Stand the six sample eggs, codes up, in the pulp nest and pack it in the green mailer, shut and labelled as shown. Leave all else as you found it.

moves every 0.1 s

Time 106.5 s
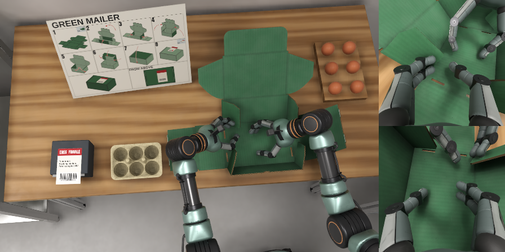C573 R558829333439579495480490597056t500463645i512535646m488536646e615799261 L538825342571557540546506411027t500523646i512480646m488479646e512801241

L492497496500502500500i500499500
L481492490500506500500m500499501
L475490487500508500500
L474491487500508500500i500498500
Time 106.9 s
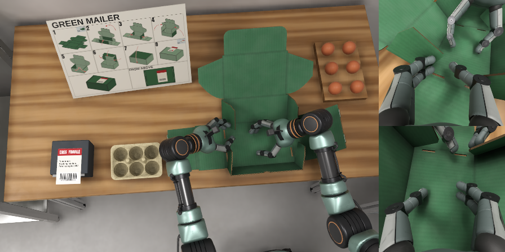C573 R558829333439579495480490597056t500463645i512535646m488536646e615799261 L532822339573557536540506409027t500523646i512479646m488478647e507800241

L472493489500507500500
L472495492500506500500
L471497493500505500500
L475498495500504500500
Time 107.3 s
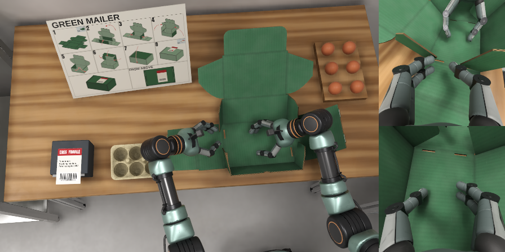C573 R558829333439579495480490597056t500463645i512535646m488536646e615799261 L520820335576557530532506405028t500523646i512478646m488478647e499796242

L485499497
L496499499499501500500
hold
hold
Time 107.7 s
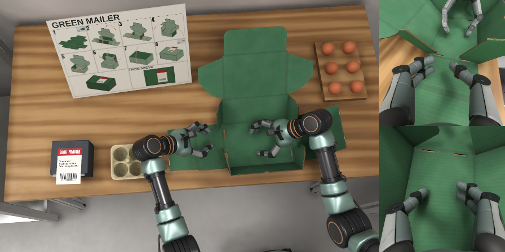C573 R558829333439579495480490597056t500463645i512535646m488536646e615799261 L516820334577557528530506405028t500523646i512478646m488478647e496794243

hold
hold
L501501501
hold
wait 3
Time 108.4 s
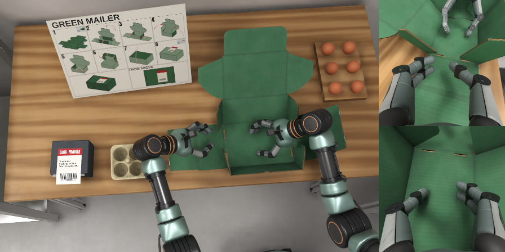C573 R558829333439579495480490597056t500463645i512535646m488536646e615799261 L517820334577558527530506405028t500523646i512478646m488478647e497794243

R500511498 L501500499 B501501499
R501511497502500500500 L501500498 B502503498
R502511496 L502500496500499500500 B503506496
R502511495502499499500 L502500495 B504508495
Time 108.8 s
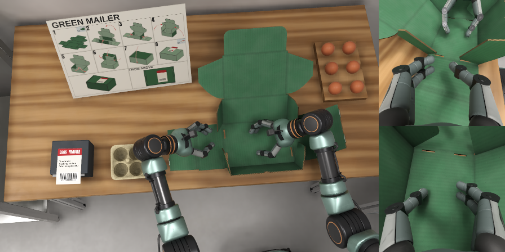C573 R559828333439579496480490597056t500463646i512535646m488536646e615800261 L517820334577558528530506405028t500523646i512478646m488478647e496795243

R502511494502499499500 L502501494500498500500 B504509494
R503512494 L503501494 B505510493
R503512493501499500500 L504500493500498500500 B506512492
R503511492502498500500 L504499491 B507513491
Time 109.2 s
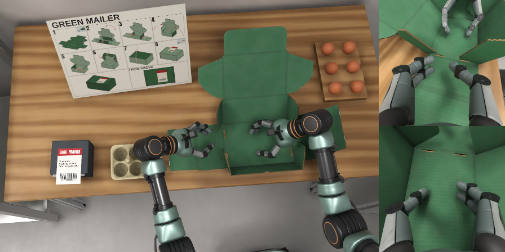C573 R559829333439579495480490597055t500463646i512535646m488536646e612801261 L517820334577558528530506405028t500523646i512478646m488478647e493799242

R503511492502498500500 L503501491500498499500 B507514491
R503511492502498500500 L504500491500498499500 B508514490
R503511492 L504500491500498500500 B508514490
R503511492502499500500 L505499491500498500500 B508515490
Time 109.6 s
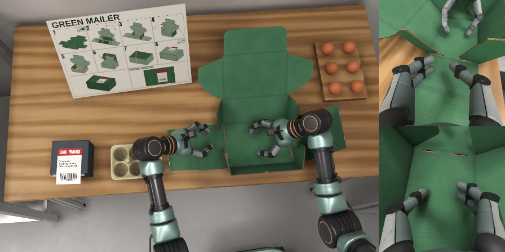C573 R558829333439579495480490597056t500462645i512535646m488536646e610802261 L516820334577558528530506405028t500523646i512478646m488478647e488803242

R503511492502498500500 L504501491500498500500 B507515490
R502511491502498500500 L504500490500498500500 B507514490
R502511492502499500500 L504500491500498500500 B507513491
R502511492502499500500 L505500492 B507512492
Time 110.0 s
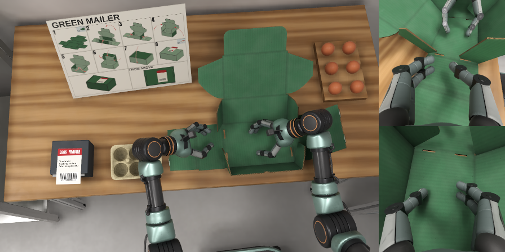C573 R558829333439579495479490597056t500463645i512535646m488536646e606804261 L516820333577558528530506405028t500523646i512478646m488478647e484806241

R501511493502499500500 L503500494500499499500 B506511492
R500511494t500498501 L502500495500499499500 B505509493
R500511495502500500500 L502500495500499500500 B504508495
R500511495 L502500496500499500500 B503507496
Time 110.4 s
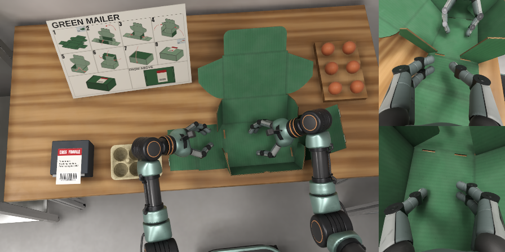C573 R558829333440580495479490597056t500462645i512535646m488536646e604804261 L516820334577557528530506405028t500523646i512478646m488478647e481808242

L502500497 B502505497
hold
hold
R501501500500501500500t500499501 L501501500500501501500
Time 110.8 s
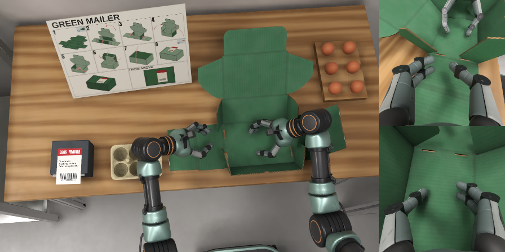C573 R558829333440580495479491597056t500463645i512535646m488536646e603805261 L516820333577557528530506405028t500523646i512478646m488478647e480809242

R505506500501507500500 L507506498499507503500
R508511500503513501500t500499501 L513511496497513506500
R508512497503511501500t500501500 L517513494497516507500
L517513494497516506500
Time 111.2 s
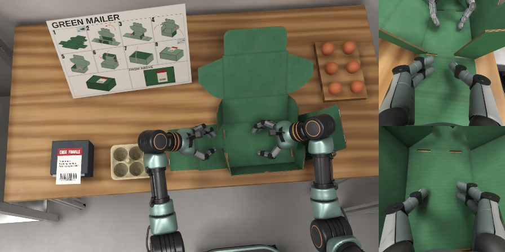C573 R560829333438579502491490599055t500463645i512535646m488536646e605807258 L521824331576564513512505401028t500523646i512478646m488478647e485807247

Rt500500501 L511510498497511504500
L505504500
hold
hold
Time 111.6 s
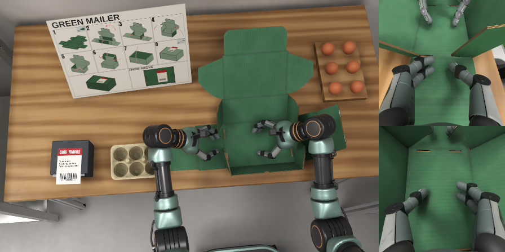C573 R560829333438579502491491599056t500463645i512535646m488536646e605807257 L522826330575566506505503400028t500523646i512478646m488478647e488805250

hold
hold
L501499501
L502499502
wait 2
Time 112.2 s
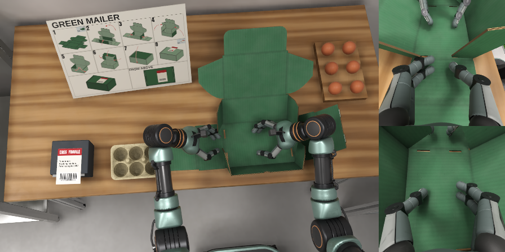C573 R560829333438578502492491599056t500463645i512535646m488536646e605807257 L523826331575566506506503400028t500523646i512478646m488478647e489805251

hold
Lt500504501i500496502m500496501
Lt500525503i500476504m500476503
Lt500552498i500455500m500447497
Lt500564486i500434486m500438489
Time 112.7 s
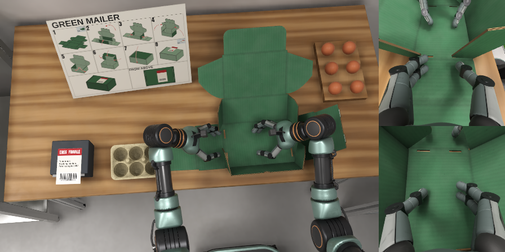C573 R560829333438578502492491599056t500463645i512535646m488536646e605807257 L523826331575566506506503400055t500537648i512465650m488465650e489805251

Rt500501501 Lt500553479i500443480m500451484
Lt500533480i500462481m500466482
Lt500513490i500482488m500481487
Lt500507494
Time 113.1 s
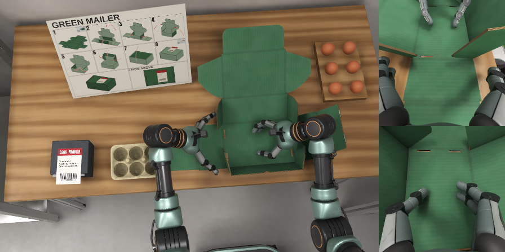C573 R560829333438578502492491599056t500463646i512535646m488536646e605807257 L523826331575566506506503400126t500596632i512400631m488402632e489805251

Lt500506494
hold
L501503507500501499500
L503507518499503498500
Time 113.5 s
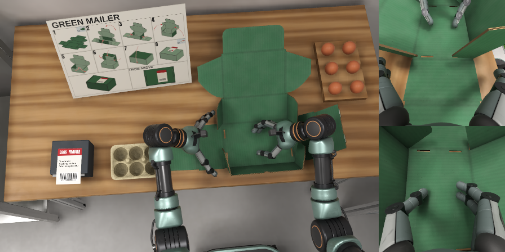C573 R560829333438578502492491599055t500463646i512535646m488536646e605807257 L523826332576565506505503400126t500602626i512398629m488399629e489804252

L504510526499504497500
Rt500500501 L504510529499505497500
L506509524499504497500
L516505513
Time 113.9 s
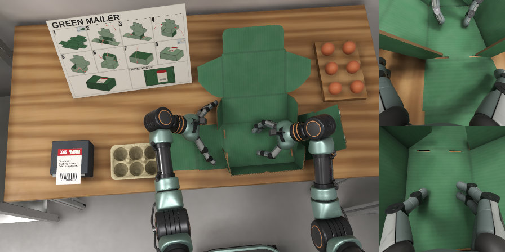C573 R560829333438578502492491599056t500463646i512535646m488536646e605807257 L525830342579561499498501400126t500602626i512398629m488399629e490792264

L522503500500501501500
L516500491500502503500
L506498487501503504500
L501497487502504504500
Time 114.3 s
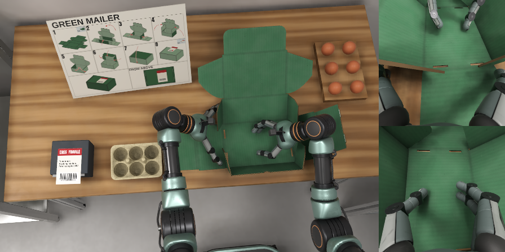C573 R560829333438578502492491599056t500463646i512535646m488536646e605807257 L530830340577564498496501400126t500602626i512396627m488399629e494795262

L501497490503504503500i500502502
L501497491503504501500i500503502
L501498490503504500500i500504503
L500498490503503500500
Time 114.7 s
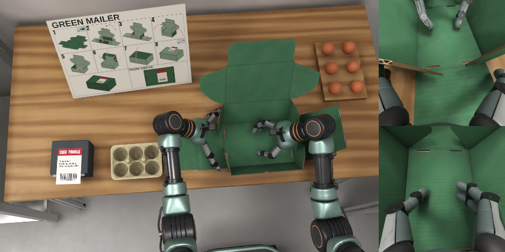C573 R560829333438579502491491599056t500463646i512535646m488536646e605807257 L530829336576565497491506401126t500602626i512398628m488399629e494799259

L500498490503503500500
L501498490502503500500
L502499490501501500500
L506498493500496500500
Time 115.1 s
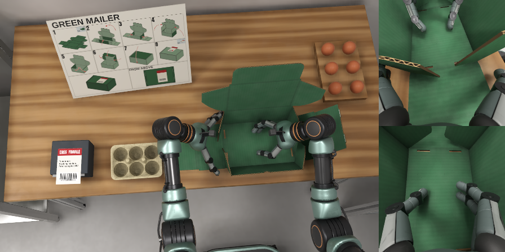C573 R560829333438578502492491599056t500463646i512535646m488536646e605807257 L529828332576565498489509401126t500602626i512399629m488399629e494802255

Rt500501500 L510498496499492500500
L512498499498491500500i500499500
L510498501498493500500t500494505i500501500m500507504
L508498502499496501500t500488510i500501500m500513508
